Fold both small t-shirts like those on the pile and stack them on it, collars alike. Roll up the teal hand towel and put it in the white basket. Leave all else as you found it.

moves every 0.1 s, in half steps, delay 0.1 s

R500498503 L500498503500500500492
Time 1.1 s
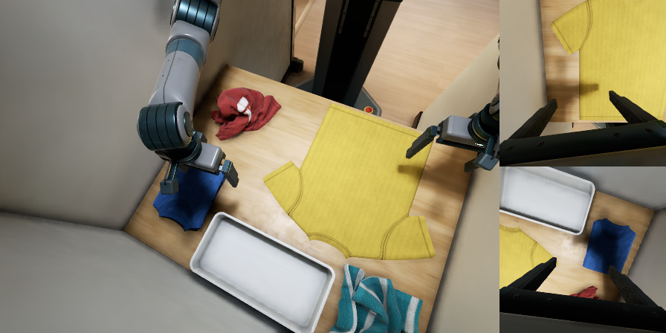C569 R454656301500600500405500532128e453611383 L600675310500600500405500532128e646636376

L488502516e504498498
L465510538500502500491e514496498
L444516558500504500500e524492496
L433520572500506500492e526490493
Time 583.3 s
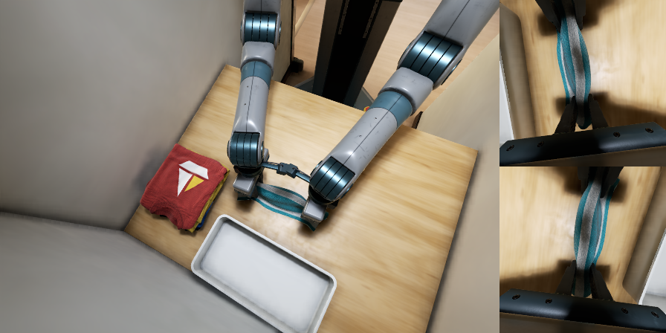C569 R480700302499600491460491409029e490634393 L518700285491599494541509591025e581626352

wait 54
R502488501497502500500 L503488500499500502500
R501472498496502502500 L502472497495502503500
R502448497491502505497e511506509 L502448494491502505500
R503426492487502507500 L502426491485502506497
R505412491483502509497 L501412488481502508500
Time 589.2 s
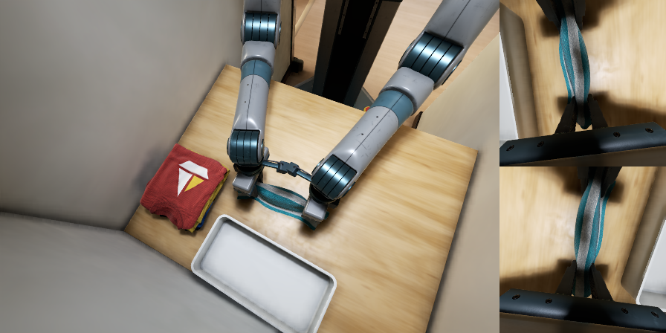C569 R479697301498599489459489409027e490634394 L518697285490599493541511591024e583627353

R503408487480502510500 L501408483480502510500
R501408476479504511500 L498410473479504511497
R497412465476504512497 L493412457476504512500
R492416445472504513500 L490416439472504513497
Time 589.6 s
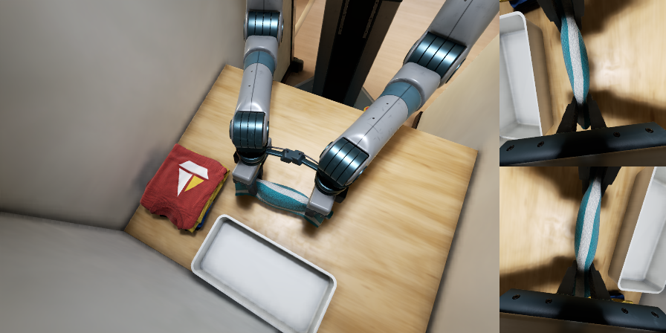C569 R480684299493598479459478412026e492636396 L518684282485597483541522588021e586630355

R487420429469504514500 L485420422469504514500e506490477
R483430418472504513500 L479430410469504514500e499482469
R481444411473504512500 L474444403473504512500e492476461
R474464406477504510500 L470464398477504510500e487468452
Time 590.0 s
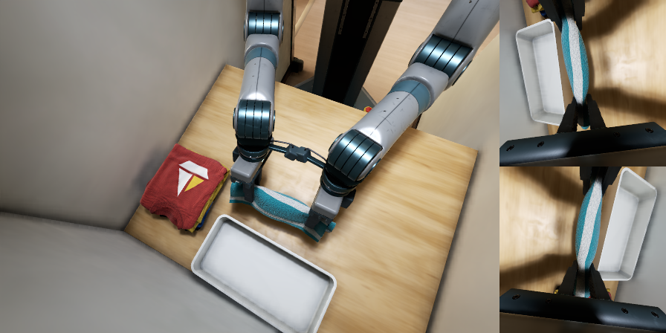C569 R478672290486593465459463417024e492635394 L516672272478593469541537583019e588629352

R471484404481504508500 L467482396481504508500e479460446
R463494398482504506500 L462492389482504506500
R461500394486504505500 L458498385483506505500
R460502395486504505500 L458500388486506505500
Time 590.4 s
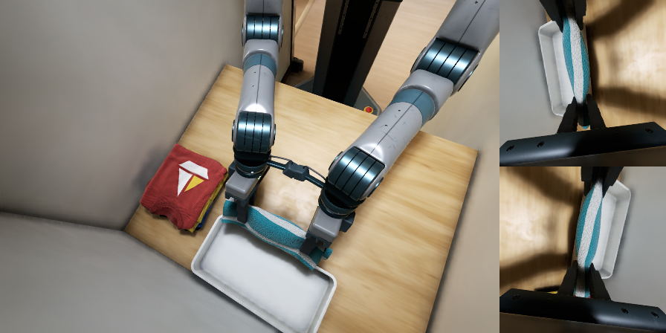C569 R474668275481588456459453422024e491631387 L511668255474588460541548578019e585623345

R462502402488504503500 L459502397488504503500
R469502420490504503500 L467500416
R477500442 L475500437493502502500
R486498466494502501500 L486498463
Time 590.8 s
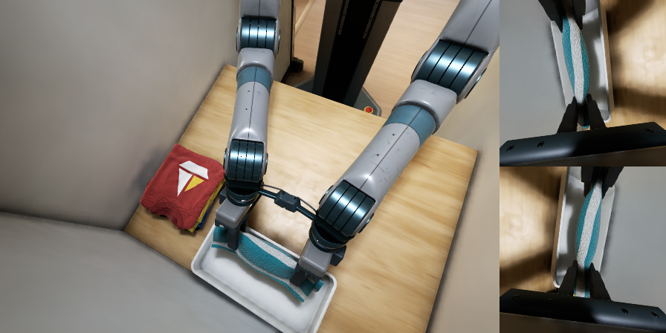C569 R468669259479585452458447426024e489624376 L505668239471585455542553574019e579613334

hold
R498496496
L502496501
hold
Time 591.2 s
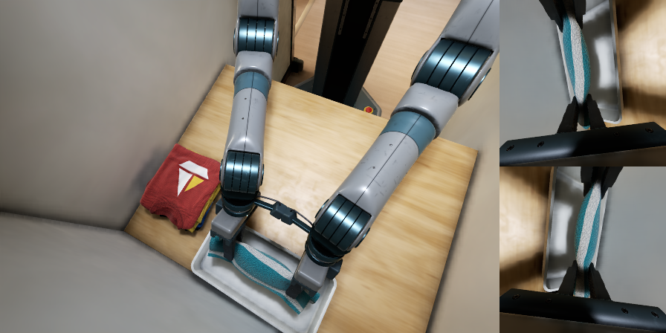C569 R466669255478584450458446427024e488621373 L503669234471584454542554573019e577608331

hold
R502498501500500500497
hold
hold
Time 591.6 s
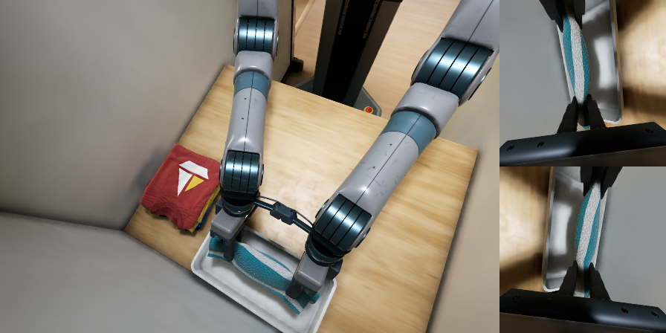C569 R466669254478584450458446427023e488621373 L503669234470584454542554573019e577608331

R500496503e506502492 Le495500496
Re506508492 L502496501
Re503514492 Le495514496
R500496503e501518493 L502494501497500500500e497518495
Re497522490 Le499524494
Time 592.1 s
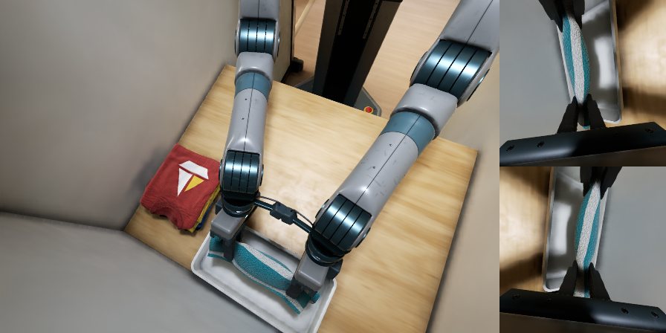C569 R466669254479584450458446427023e489622373 L503669234471584454542554573019e577610331

Re497528490 Le499530494
Re497532488 Le499534492
Re495536486 Le497538490
Re497540485 Le499540489
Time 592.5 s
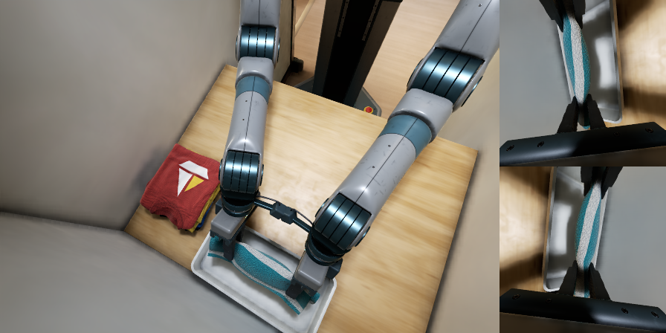C569 R466669255479584450458446427023e489627372 L503668234470584454542555572019e577615331

Re495542483 Le497542488
Re495542483 Le495542486
Re495542483 Le495540486
Re495540483 Le495540486
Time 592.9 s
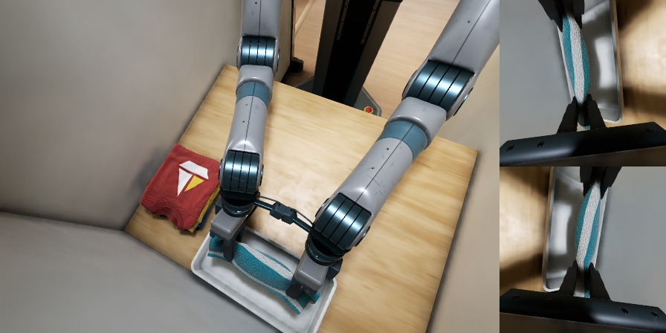C569 R466669254479584450458446427023e488633371 L503668234470584454542555572019e578622330

Re495540481 Le495538486
Re495538481 Le494538485
R502496501e495538481 Le494538485
Re496538479 Le494536485
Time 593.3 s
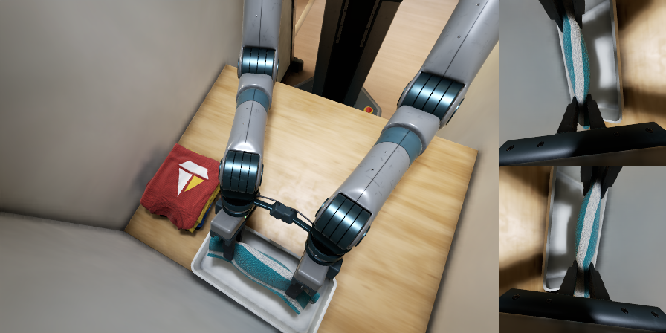C569 R466668254479584450458446427023e488640369 L503668234470583454542555572019e577629329

Re496538479 Le492536484
Re496538479 Le492536484
Re494538478 Le492536484
Re494538478 Le492536484
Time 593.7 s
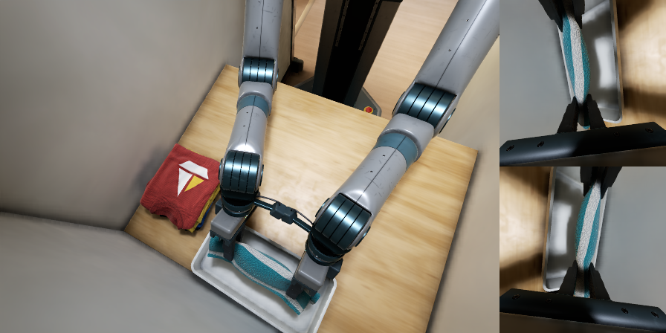C569 R466668254479584450458446427023e487646366 L503668234470584454542555572019e577635327

Re494536478 Le491534483
Re494534478 Le490532484
R500498503e496528482 L502500504e491526485
R500498503e497522485 Le493522487
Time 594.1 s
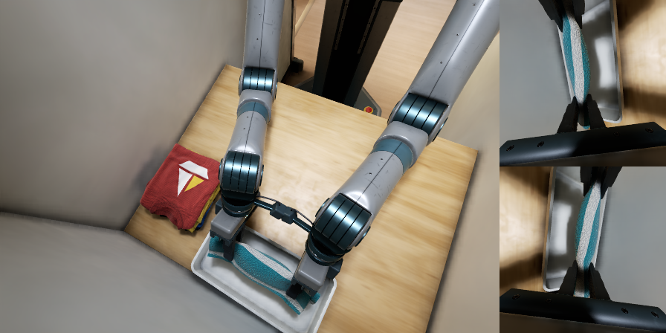C569 R466668254479584450458446427023e486652363 L503668234471584454542555572019e576641325

Re497516488 Le496514489
R500500503 L502498501
Re499508492 Le495506493
L502500501500500500500
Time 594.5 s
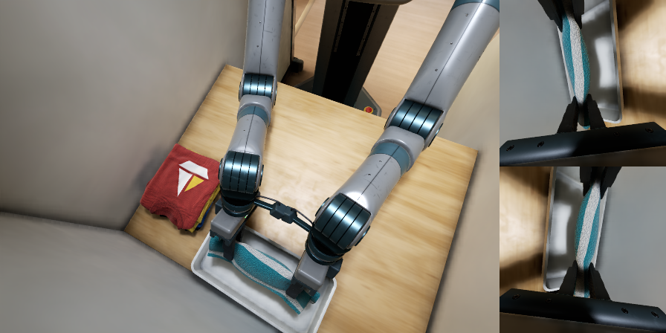C569 R466668255479584450458446427023e486655361 L503668234471584454542555572019e576645323

hold
hold
hold
R500508497 L500508497
R496520492 L496520492
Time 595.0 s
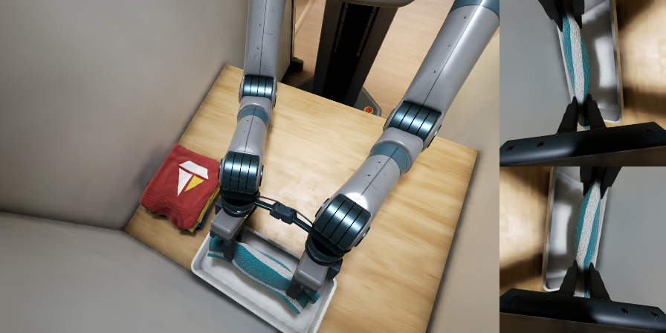C569 R466669254479584450458446427023e486656361 L503669234471584454542555572019e575646323

R491540483 L491538483
R487554475 L487554475
R484564472 L485564470
R484568472 L487568472
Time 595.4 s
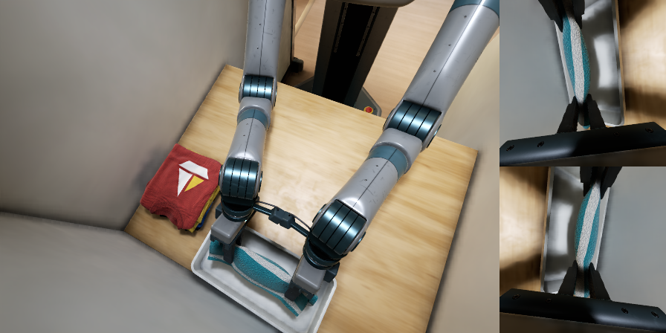C569 R465673252479584450458446427023e486656361 L502673232471584454542555573019e575645323

R487566477 L488564476
R491562483 L492562481
R493560487500500500500 L494560485500500500500
R494558488 L496558489
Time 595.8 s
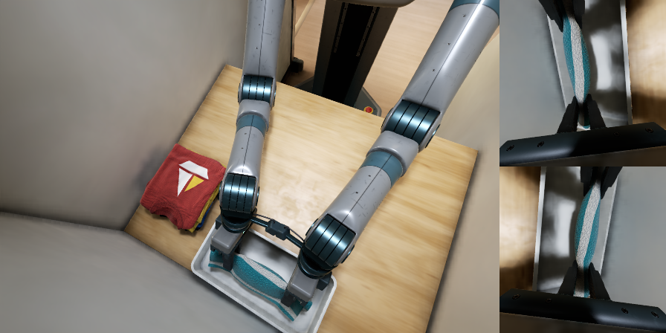C569 R463684248479584451458446427023e485657361 L499684227471584454542554573019e573643323

R495550491 L496550489501500498500
R494542488500500500500 L496542489
R493530487 L494530485
R491520483 L491520483
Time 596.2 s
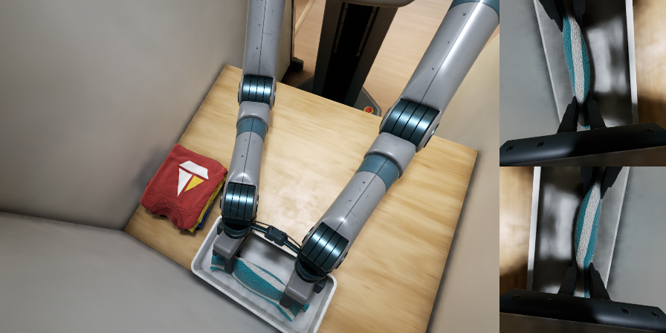C569 R462692246479585451458447427023e485657361 L498692225471584455542554573019e571641322

R489514479 L489514479499500502500
R487508477497500500500 L489510479
R490506480 L492506481496500502500
R492504484 L495504486
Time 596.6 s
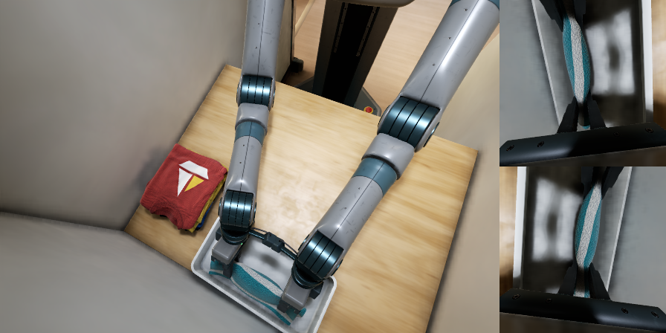C569 R460696243479585451458447427023e484654359 L497695222471584455542554573019e568635320

hold
hold
R500498500499502502500 L502498501
hold
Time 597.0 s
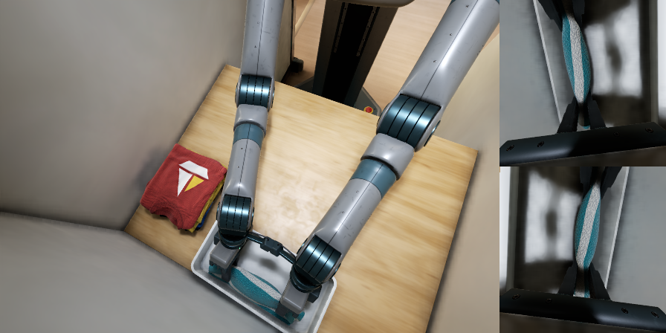C569 R459696240479584450458446427023e484652358 L495697220471584454542555572019e567632319

hold
hold
hold
R502496504500500500506 L503496505500500500508
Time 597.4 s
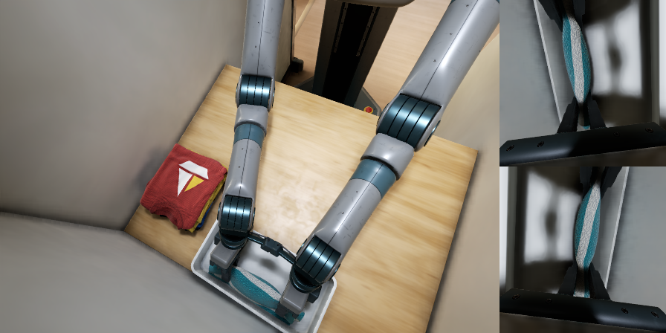C569 R459696240478584450458446427023e484652358 L495697219471584454542555572019e567632319

R502496507 L505494507
R502494507500500500507 L507492511500500500509
R504492508 L509492512
R504490508500500500510 L507494513500500500511
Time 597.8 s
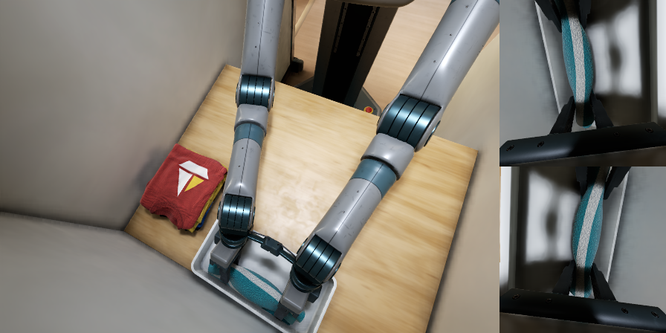C569 R459696241478584450457446427036e484653358 L495696220471584454542555572036e567633319

R505490509 L507492513
R505494509500500500513 L507496513503500500513
R507492511501500498500 L509494515
R507494513503500500515 L510498516504500498512
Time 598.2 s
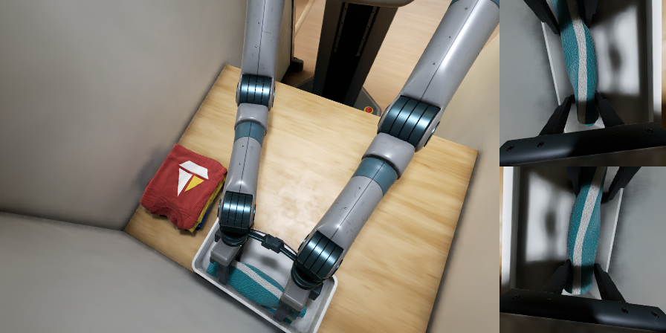C569 R460695242478584451457446427057e484654359 L496694221471584454542555572059e569636320

R509492515504500498500 L510496516504500498500
R509494515503498500511 L512498517504500498507
R508492516 L510494516504500498500
R508486516501500498506 L511492519504500498503
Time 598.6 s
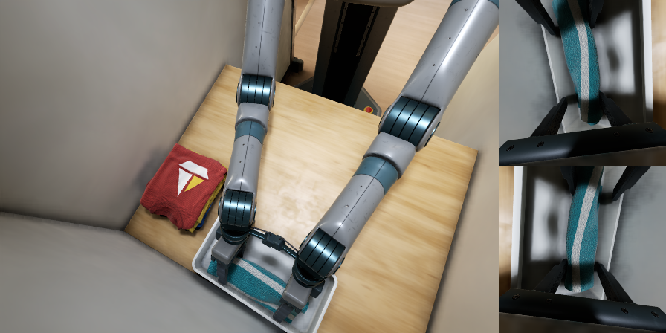C569 R461694244479585452457448426075e484654359 L497693223471585455543553573077e569637320

R508476516 L511482519
R509468517 L511470519
R509454517 L511454519
R511446519 L511444519
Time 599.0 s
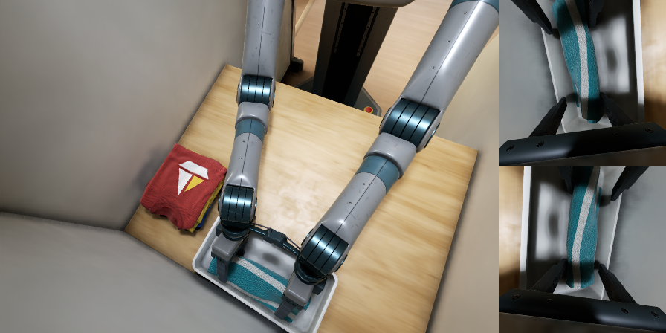C569 R462691246480586453457449426080e484655360 L499691226472586457543552574080e571640321

R511438519 L510438520
R511436521e505494494 L511436521
R515436527499500502500e508502499 L515438527497500500500
R518438535496500502500 L518438535496500502500
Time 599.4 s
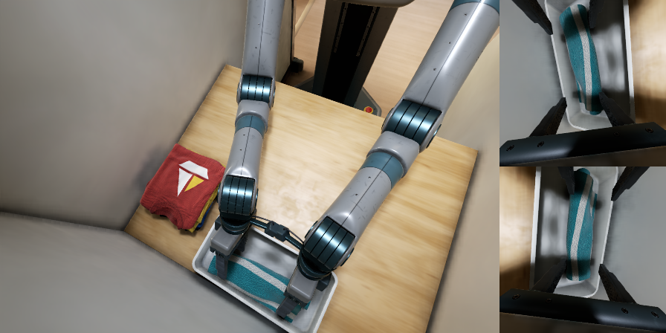C569 R463682249480586453457449426080e484655360 L500682228472586457543552574080e573642322

R522440543492500504500 L524440544492500504500
R525438550489500507500 L526440551489500507500e525550527
R526442554487500507500 L528442555487500507500e525554533
R526446551487500507500 L528448552487500507500
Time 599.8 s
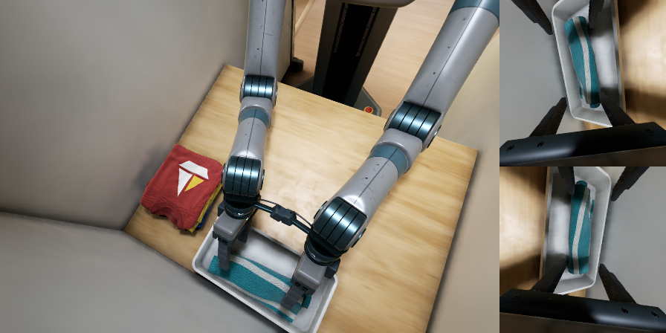C569 R467673255478583449458445428080e486659363 L503673235470583453542556572080e576648324

R524458544 L524458544488500506500
R517468534492500504500 L518470535
R511482521 L511480521
L506490512499500502500
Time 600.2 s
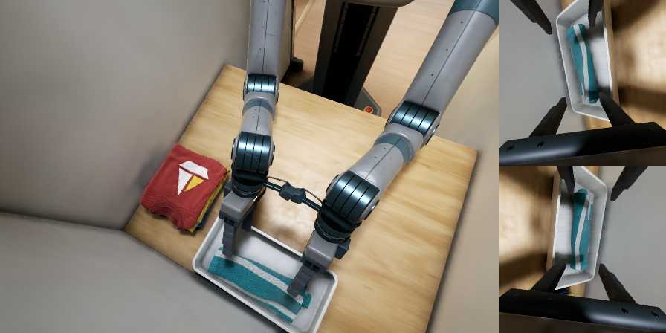C569 R470667261476580445460440431080e487663367 L506667241468579448540561568080e580655329

R503494505499500502500
hold
hold
hold
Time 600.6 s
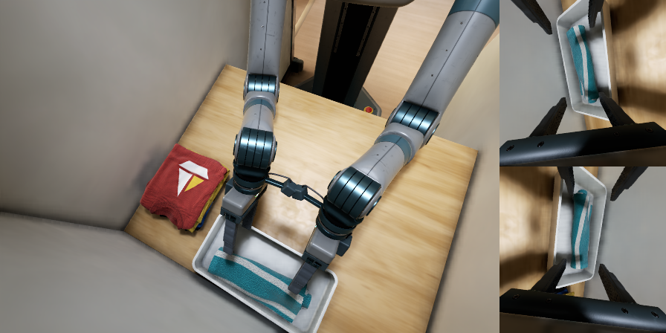C569 R470666262475579444460439432080e487664368 L507666242467579448540562568080e581656329

R500504497504500498497 L500504500502500497497
R499514494508500496500 L500512497507500495500
R497526488515500491500 L498526493515500491497
R495540483521500489497 L497538490521500489500
R493550479525500487500 L496552489527500488497
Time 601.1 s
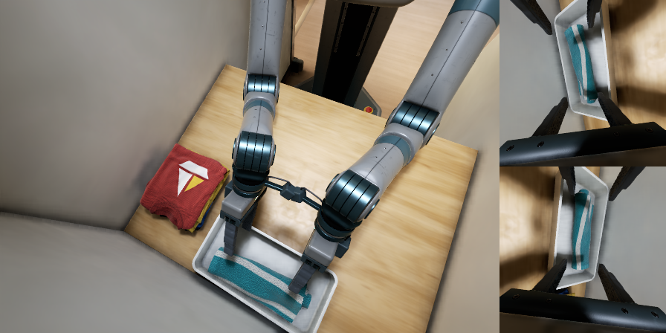C569 R470668261476581446459442430077e487663367 L507668241469581450541559570074e580654328

R494560478530500485497 L496560489528500487500
R496562482527500485500 L499564492528500487497
R498564486525500487497 L499562494524500488500
R501566493519500489500 L500564497519500489497
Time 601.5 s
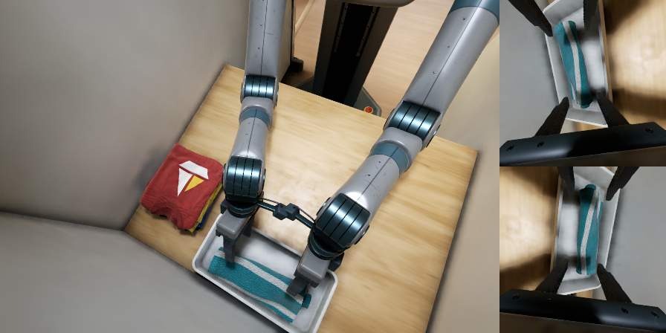C569 R469677258482589459455455422071e487656361 L506677239475589462545545577068e576647324

R500566497515500491497 L500568500515500491500
R502572501511500493500 L500570500511500493497
R500570500509500495497 L502572501509500495500
R502562501 L502562501508500496497
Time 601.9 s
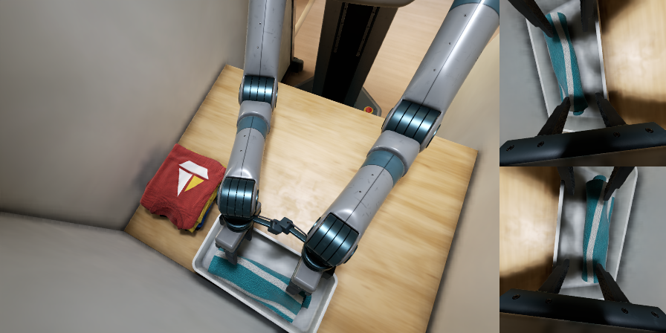C569 R469687256487594467453465419065e486653358 L506687239480594471547535581062e573643322

R500548500504500498497 L502550501
R500532500 L501542498503500500497
R497520495500500500497 L499538494
R496512492499500502500 L494526488496500505497
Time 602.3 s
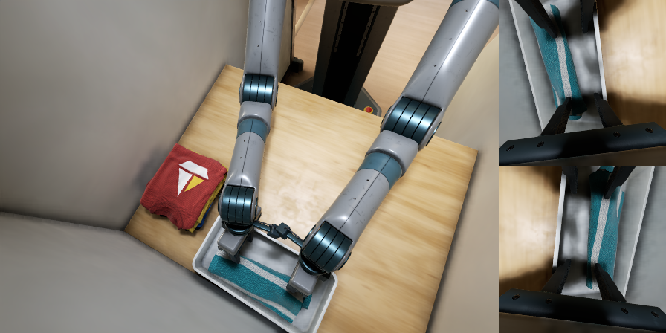C569 R469695257489595470453469418059e486653358 L506693239482595475548531582056e571639321

R495500491496500502497 L493498487493500505500
R495496491495500503500 L494496485492500504497
R493498489495500503497 L492498481492500504500
R494500488495500503500 L490500480493500502497
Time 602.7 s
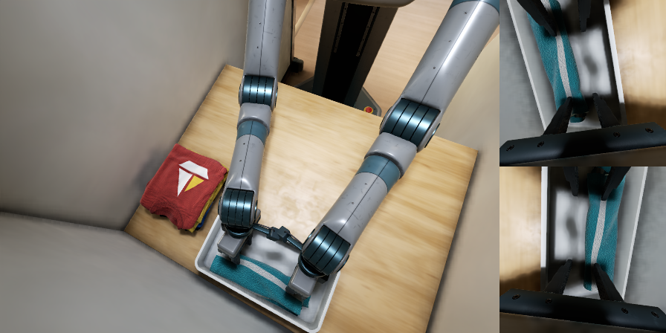C569 R468697255488594469453467418053e486654358 L505697236480594473547533582050e571640321

R494500488495500503497 L490500480495500503500
R495498491495500503500 L492498484495500503497
R497498495496500502497 L494498488496500502500
L497498495497500500497
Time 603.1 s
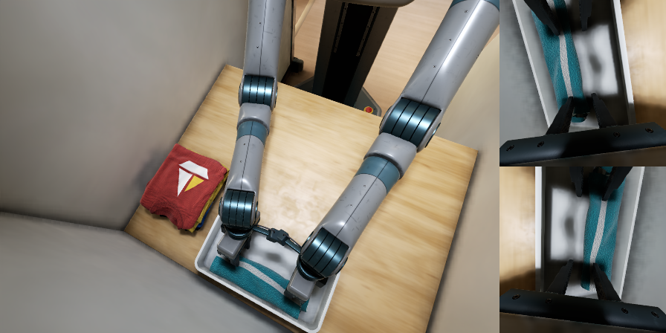C569 R467697253487593467454465419047e486653358 L503697234479593470547536581044e570638321

R498498499497500500497
R500498500 L502500501500500500497
R502500501500500500497
L503500502500500500497
